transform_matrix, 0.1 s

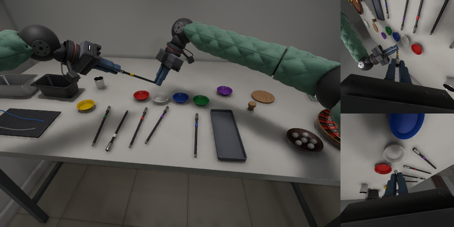R 761 225 94, -39 38 -84, -70 -71 0, 7. L 648 337 188, 59 -59 -55, 17 76 -63, 11. Camera 144 26 461, 75 18 -64, 24 -97 0
right matrix: 0.597 -0.703 -0.387 0.761 -0.589 -0.711 0.383 0.225 -0.544 -0.001 -0.839 0.094; gripper: 0.007
left matrix: -0.788 0.167 0.592 0.648 -0.283 0.756 -0.590 0.337 -0.547 -0.633 -0.549 0.188; gripper: 0.011

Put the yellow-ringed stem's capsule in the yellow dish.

right matrix: 0.596 -0.703 -0.388 0.761 -0.589 -0.711 0.384 0.225 -0.546 -0.001 -0.838 0.094; gripper: 0.000
left matrix: -0.801 -0.075 0.594 0.648 -0.495 0.640 -0.587 0.337 -0.337 -0.764 -0.550 0.189; gripper: 0.000
